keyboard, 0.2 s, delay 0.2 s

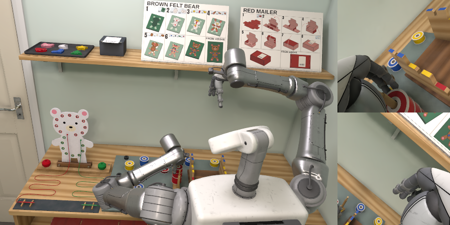R 238 496 1126, 0 100 0, -11 0 99, 104, tips 9 -10 133, 25 112 135, 7 113 135, -11 113 131. L 111 919 1179, 2 100 -1, -34 0 -94, 63, tips 12 -11 134, 26 -90 136, 7 -90 136, -11 -44 67. Base. Camera 1058, 3 46 89, 100 -7 0

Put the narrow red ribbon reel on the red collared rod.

R> d1 L> a18 r18 s7 ring 0 0 1
